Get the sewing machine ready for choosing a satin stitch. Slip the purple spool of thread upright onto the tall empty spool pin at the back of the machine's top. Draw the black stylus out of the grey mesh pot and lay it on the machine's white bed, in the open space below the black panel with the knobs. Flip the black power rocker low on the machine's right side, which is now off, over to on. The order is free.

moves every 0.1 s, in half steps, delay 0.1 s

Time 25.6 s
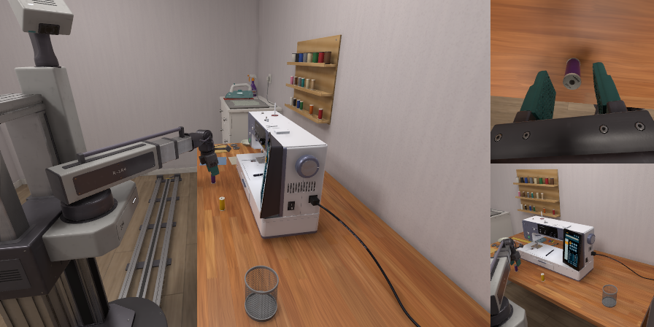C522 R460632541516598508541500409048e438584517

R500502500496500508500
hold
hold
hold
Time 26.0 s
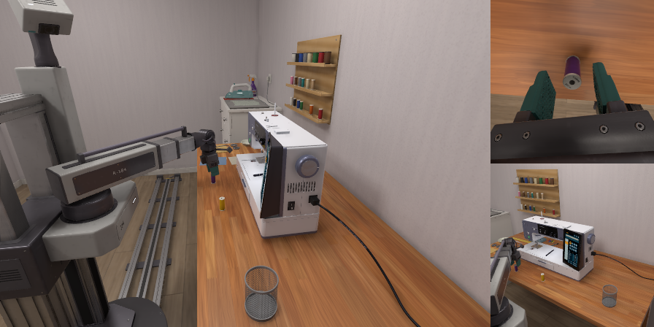C522 R460632541513599506541500409048e439584518

R500502500
R500510500e499512498
R500526500e500526500
R500540500e500540500
R500546500e500546500
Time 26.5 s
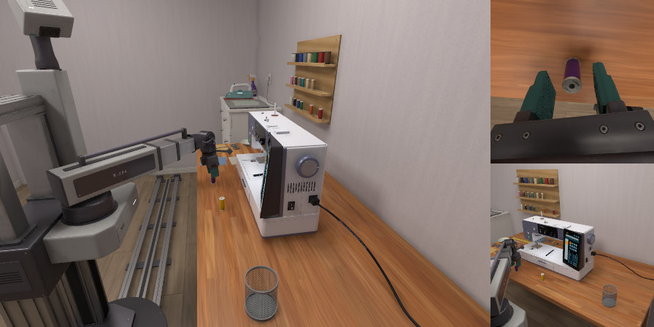C522 R460636541513599506541500409048e439588518

R500534500e500534500
hold
hold
hold
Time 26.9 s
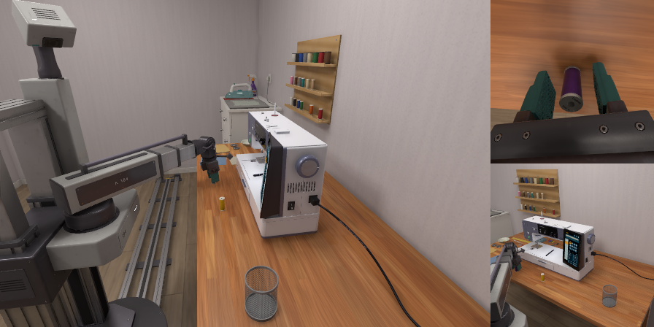C522 R460641541513599506541500409048e439592518

R500500500
hold
R500502500500500500493
hold
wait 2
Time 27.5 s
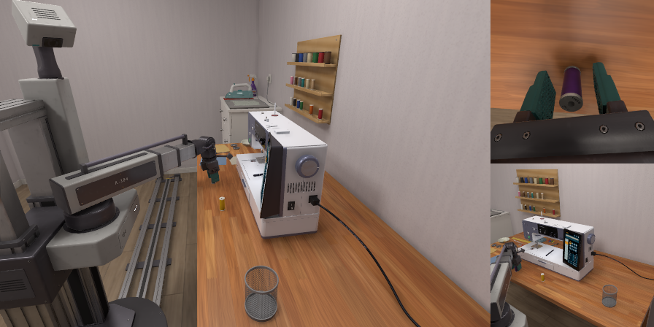C522 R460641541513599506541500409048e439593518

hold
R500500500500500500493
hold
R500500500500500500493
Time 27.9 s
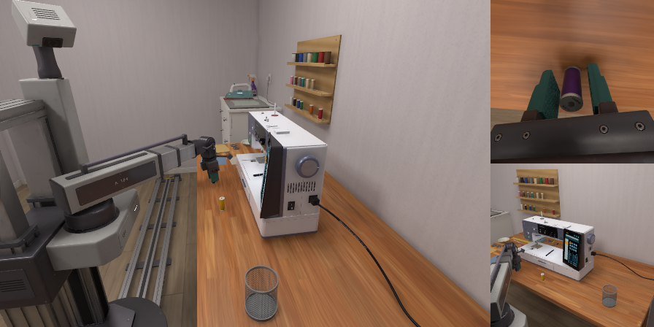C522 R460641541513599506541500409034e439593518

hold
R500500500500500500493
hold
R500500500500500500493
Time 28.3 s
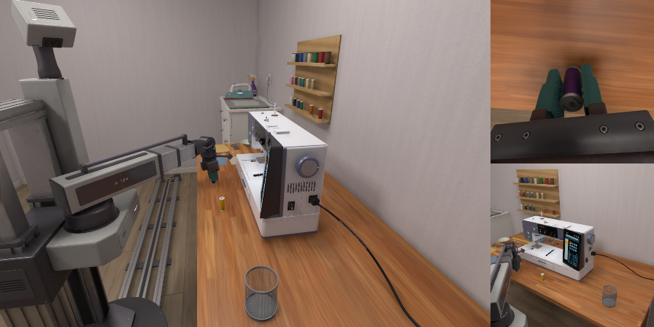C522 R460641541513599506541500409022e439593518

hold
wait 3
R500496500
R500486500e500486500
R500470500e500470500
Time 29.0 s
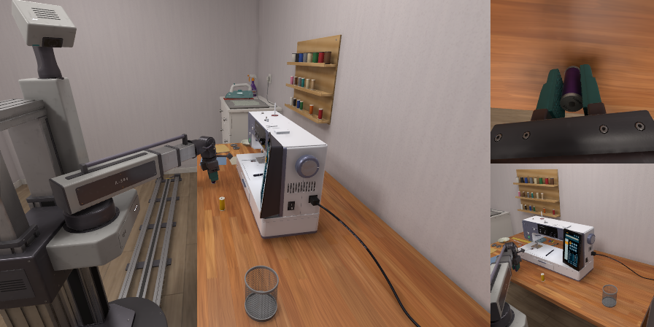C522 R460640541513599506541500409022e439592518

R500454500e499458498
R500446500e499450498
R500448500e500448500
R500460500e500460500
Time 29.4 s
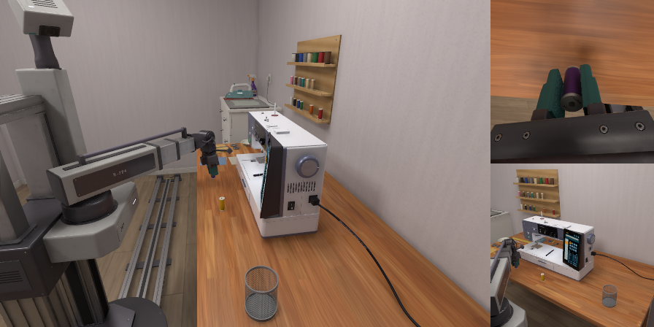C522 R460631541513599506541500409022e439583518

R500478500e500478500
hold
hold
hold
R500496500
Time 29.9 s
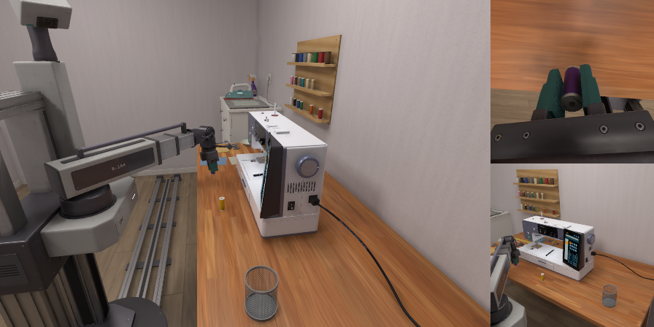C522 R460628541513599506541500409022e439580518

R500490500e500490500
R500480500e500480500
R500472500e500472500
R500464500e500464500
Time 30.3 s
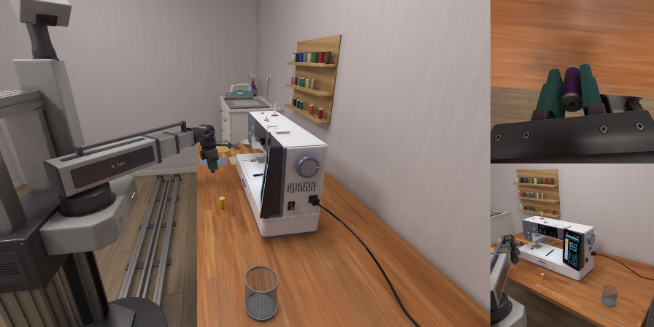C522 R460625541513599506541500409022e439577518

R500458500e500458500
R500450500e499454498
R500444500e499450498
R500436500e498450497
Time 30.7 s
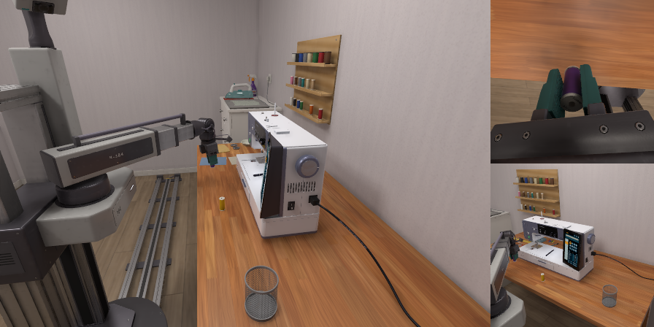C522 R460616541513599506541500409022e439568518

R500438500e499450498
R500438500e499450498
R500436500e499450498
R500438500e499450498
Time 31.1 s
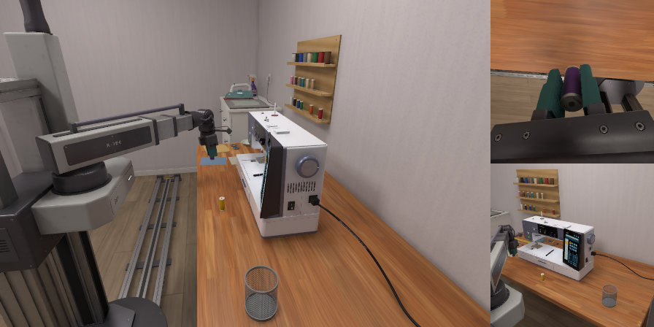C522 R460606541513599506541500409022e439558518

R500438500e500450500
R500436500e499450498
R500436500e499450498
R500436500e499450498
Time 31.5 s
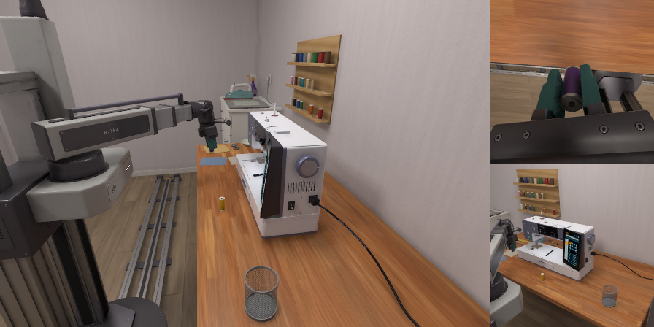C522 R460596541513599506541500409022e439548518

R500438500e500450500
R500438500e500450500
R500438500e500450500
R500436500e499450498
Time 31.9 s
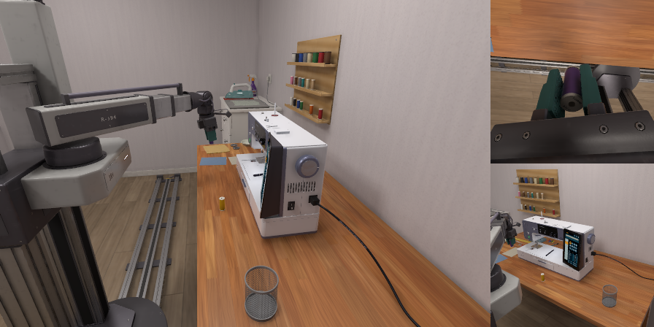C522 R460586541513599506541500409022e439538518

R500436500e499450498
R500436500e499450498
R500436500e500450500
R500436500e500450500
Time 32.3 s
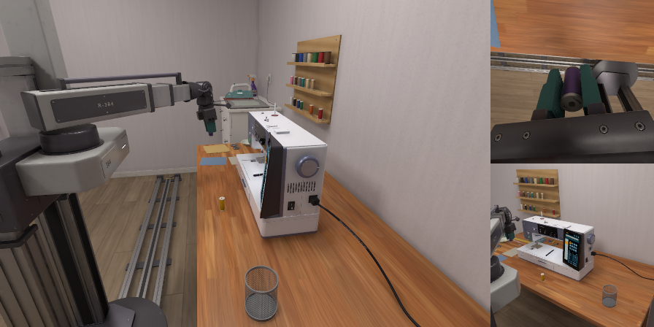C522 R460576541513599506541500409022e439528518

R500436500e500450500
R500438500e500450500
R500436500e500450500
R500438500e500450500
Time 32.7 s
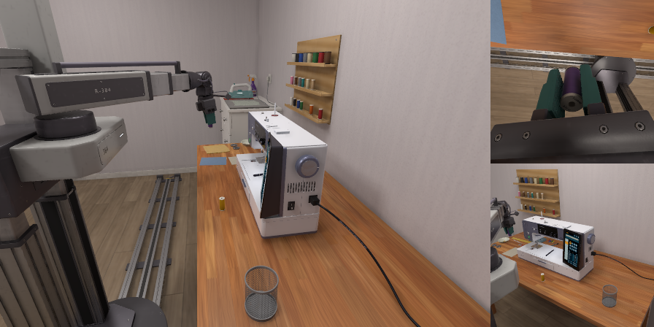C522 R460566541513599506541500409022e439518518

R500438500e500450500
R500436500e500450500
R500438500e500450500
R500438500e500450500
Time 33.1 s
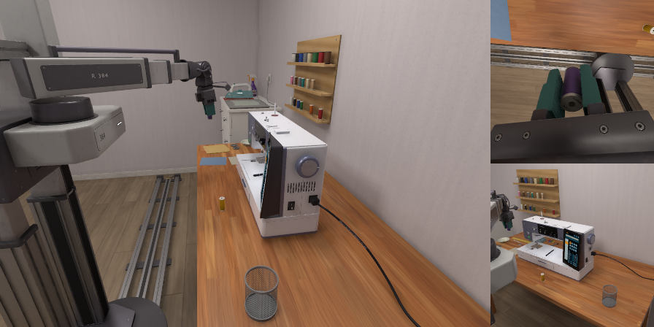C522 R460556541513599506541500409022e439508518

R500438500e500450500
R500438500e500450500
R500442500e500450500
R500448500e503450501
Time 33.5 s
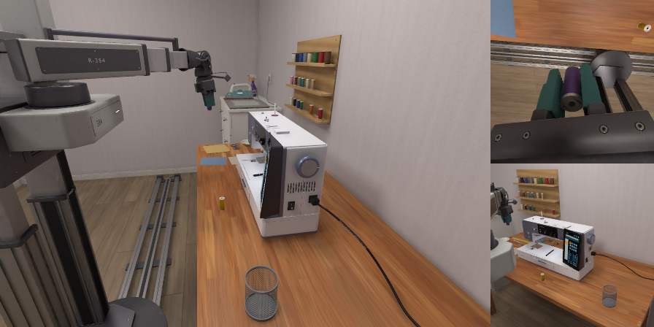C522 R460546541513599506541500409022e439498518

R500458500e503458501
R500470500e502470499
R500484500e500484500
R500492500
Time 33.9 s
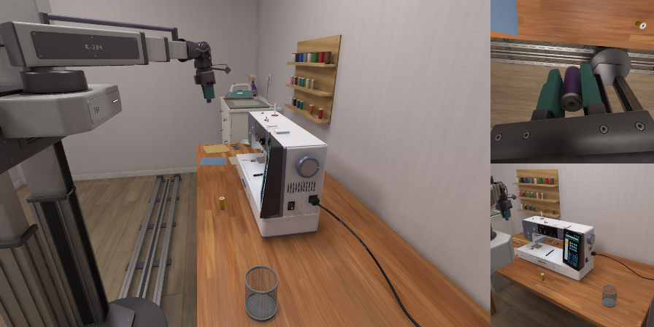C522 R460540541513599506541500409022e439492518

hold
hold
R521500503
R544500504
R575500507
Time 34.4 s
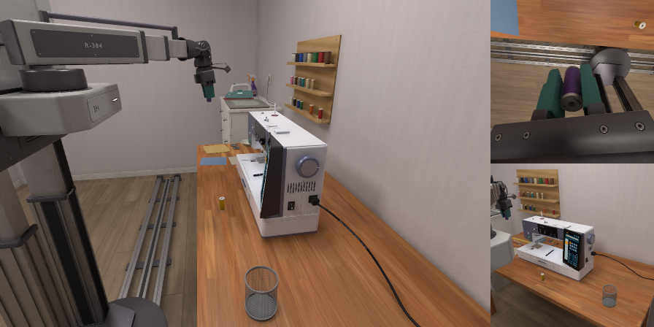C522 R462539542513599506541500409022e442491519

R594500511
R610500512
R614500512
R617500512
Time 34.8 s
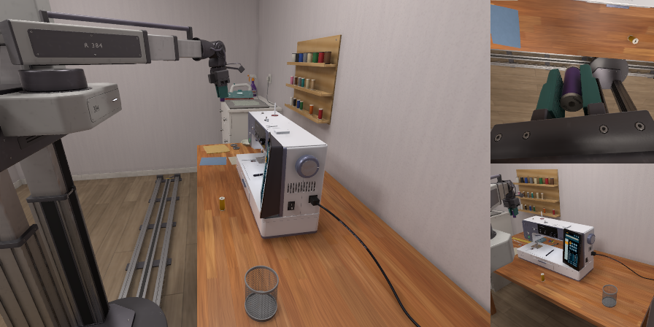C522 R480540543512599506541500409022e460491522

R617500512
R617500512
R617500512
R617500512
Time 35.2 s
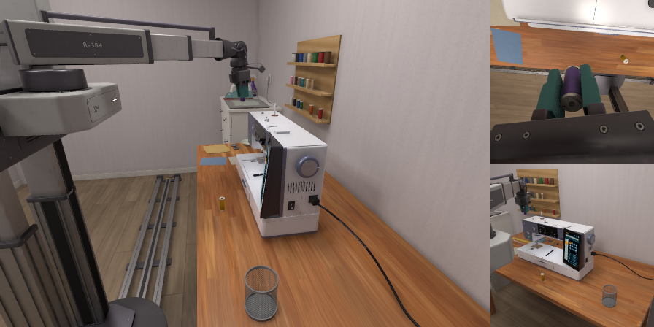C522 R503540546512599506541500409022e481491526

R617500512
R606500510
R593500509
R571500508
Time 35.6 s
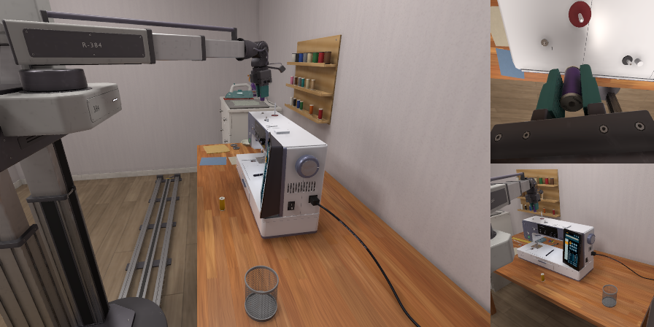C522 R525540548512599506541500409022e501491529

R552500506
R531500503
R520500501
R510500500
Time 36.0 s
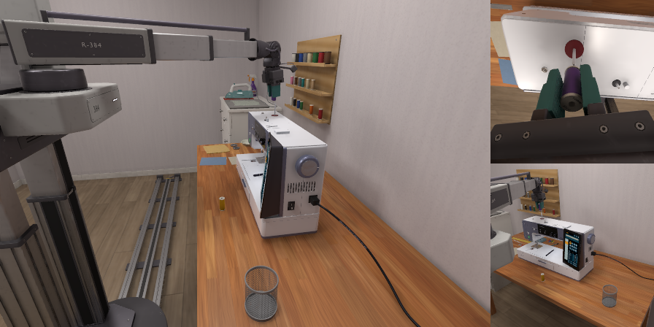C522 R534540549513599506541500409022e508491531

R506500501
hold
hold
hold
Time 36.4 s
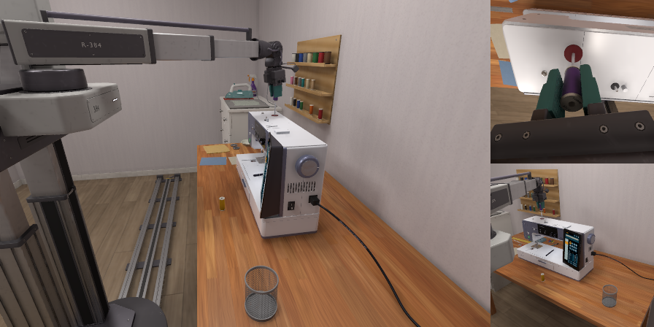C522 R535540549513599506541500409022e509491531

hold
R500502500
R500504500
R500506500
R500508500
R500510500
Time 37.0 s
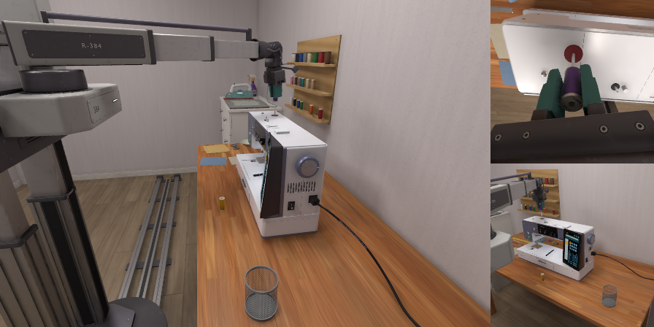C522 R535540549513599506541500409022e509492531

R500510500
R500510500
R500508500
R500508500
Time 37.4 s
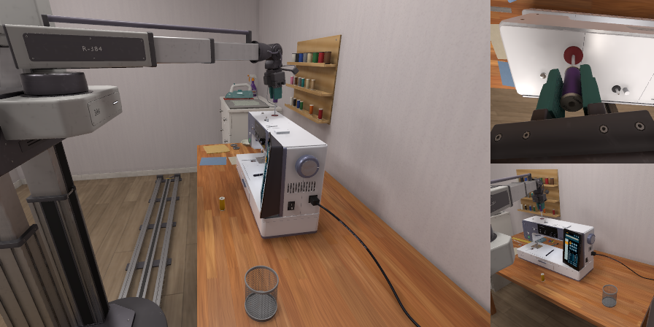C522 R535542549513599506541500409022e509494531

R500506500
R500506500
hold
hold
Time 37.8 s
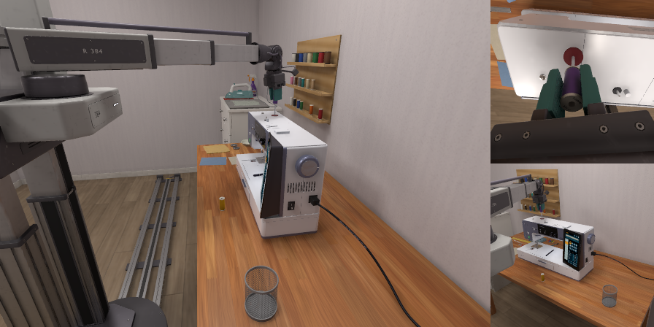C522 R535543549513599506541500409022e509495531

hold
R500502500
R500514500e500514500
R500532500e500532500
R500548500e501544502
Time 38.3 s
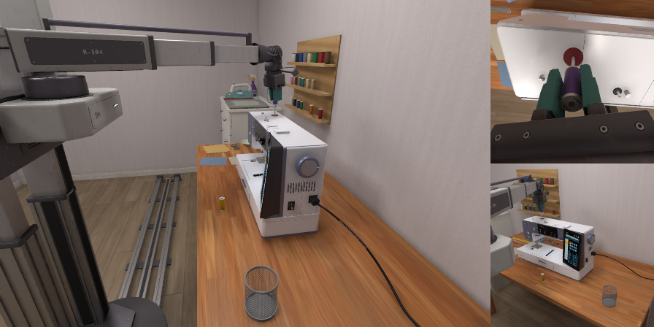C522 R535545549513599506541500409022e509498531

R501554502e501552502
R500550500e500550500
R500536500e500536500
hold
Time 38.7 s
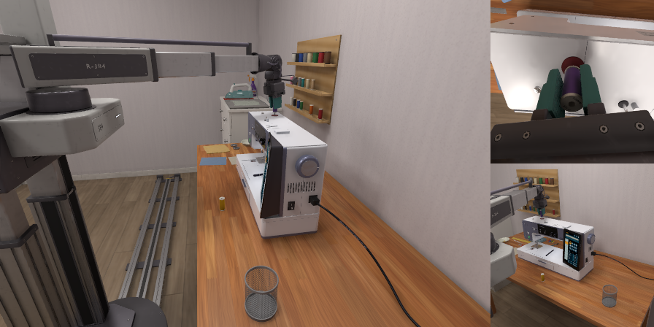C522 R535555549513599506541500409022e509507531

hold
hold
hold
hold
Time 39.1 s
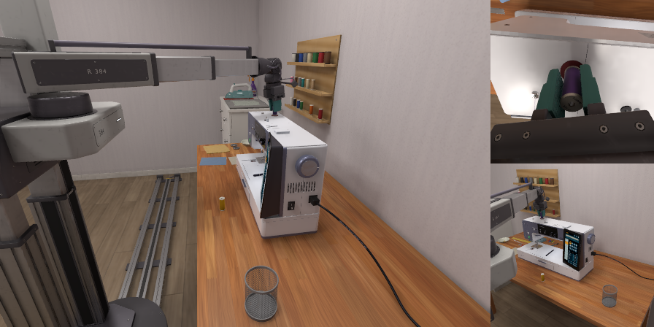C522 R535556549513599506541500409022e509507531

R500500500500500500524
hold
hold
hold
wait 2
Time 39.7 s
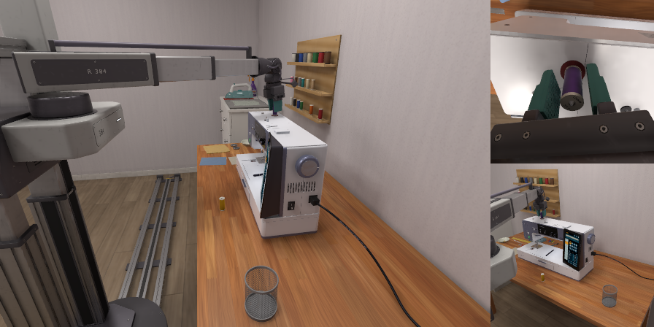C522 R535556549513599506541500409044e509507531

hold
hold
R488498493504500495500
R475496488507500488500
R455492480510500479500
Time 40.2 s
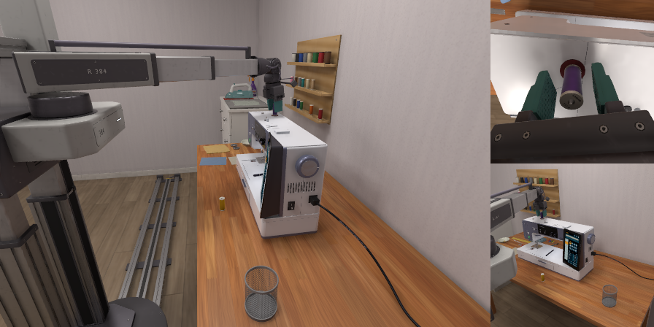C522 R533555548516598508541500409046e506507529

R443488473511500473500
R434484467515500468500
R431480467516500467500
R436478471513500469500
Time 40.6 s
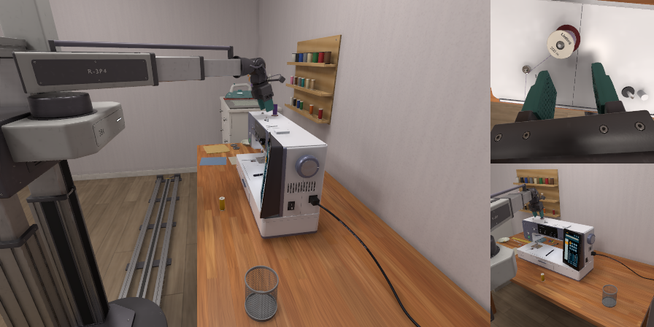C522 R522553542534593516541500409046e485507519

R444478475511500473500
R462482483509500482500
R474488486508500487500
R487494495
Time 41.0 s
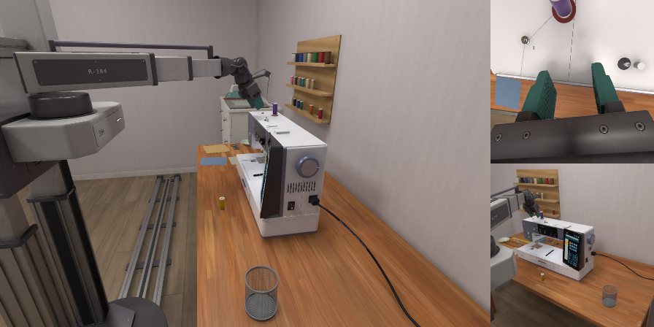C522 R513549538547586522541501409046e471507511

R494498499501500497500
R500500500
hold
hold
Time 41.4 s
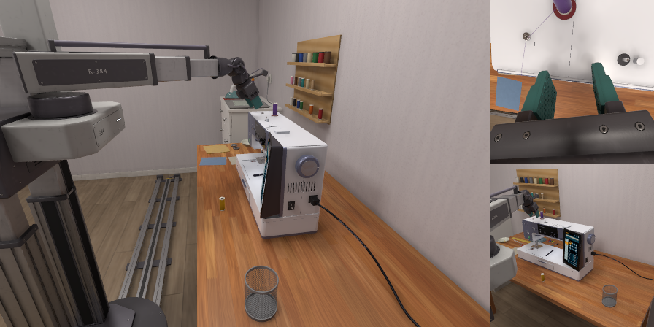C522 R512549538548585522541500409046e470507511

hold
hold
hold
hold
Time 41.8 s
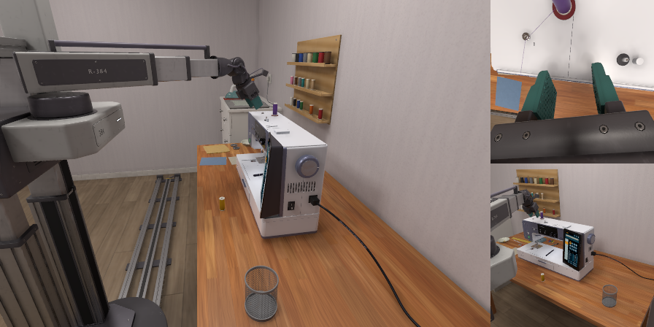C522 R512549538548585522541500409046e470507511

hold
hold
hold
hold
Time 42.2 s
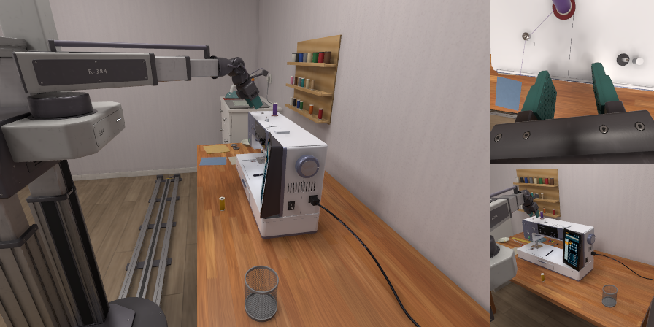C522 R512549538548585522541500409046e470507511

done
